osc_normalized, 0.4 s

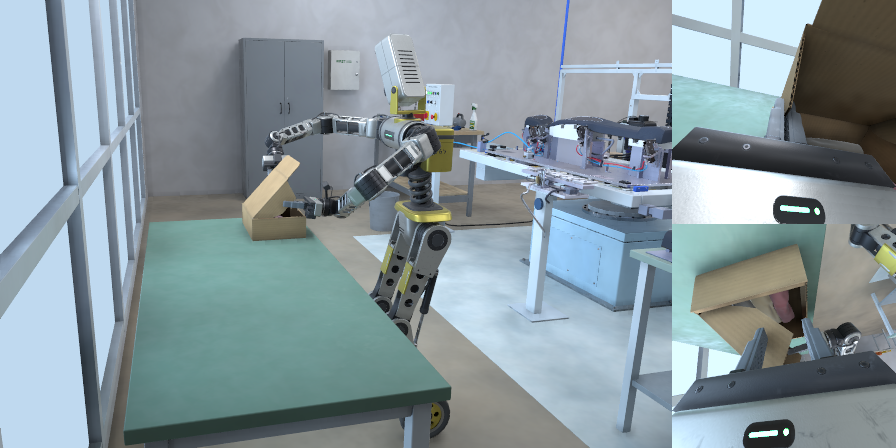R 516 -151 152, -3 64 -77, -100 -4 0, 50. L 525 118 130, 99 5 14, 5 -100 0, 3. Base. Camera 805 2171 580, -21 -95 -25, -98 22 2

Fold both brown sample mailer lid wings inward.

[-0.030, -0.003, -0.052, 0.000, 0.000, 0.000, 0.10, -0.013, -0.002, -0.040, 0.000, 0.000, 0.000, 0.92, 0.000, 0.000, 0.000]
